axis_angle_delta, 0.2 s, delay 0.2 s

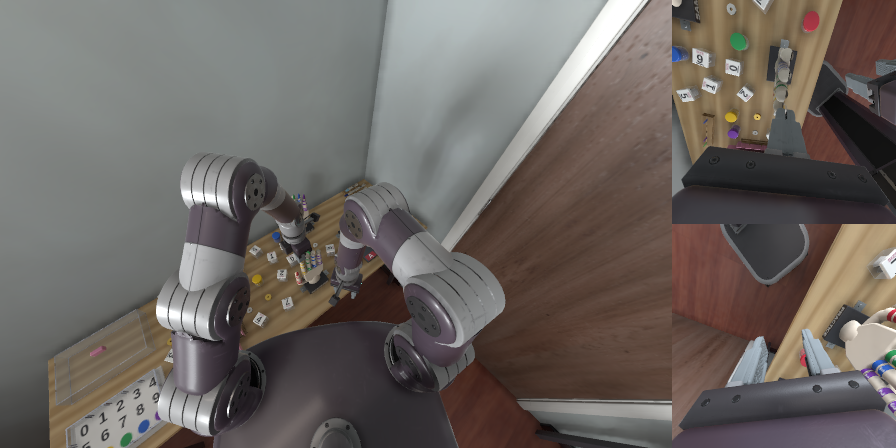R 304 -90 162, 0 0 -100, 42 91 0, 49. L 405 51 267, -4 -1 -100, -86 -50 4, 1. Base. Camera 17 -12 940, 60 -9 -79, -15 -99 0

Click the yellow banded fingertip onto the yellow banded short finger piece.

right position: 0.0 0.0 0.0
left position: 0.2 0.1 -0.9; rotation: -0.14 -0.95 0.27 0.1; gripper: 0.0
base: 0.0 0.0 0.0
